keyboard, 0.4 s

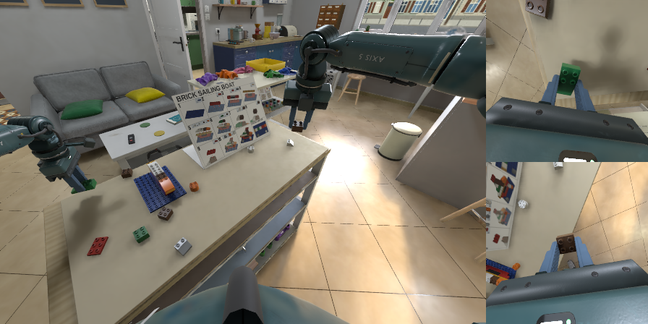R 167 253 480, 4 98 21, 97 1 -24, 30. L -534 429 395, 0 100 0, 37 0 -93, 30. Base. Head 0 40. Camera 505, 0 64 76, 100 0 0

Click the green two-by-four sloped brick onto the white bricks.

R> x30 L> d70 r41 w21 e26 x30
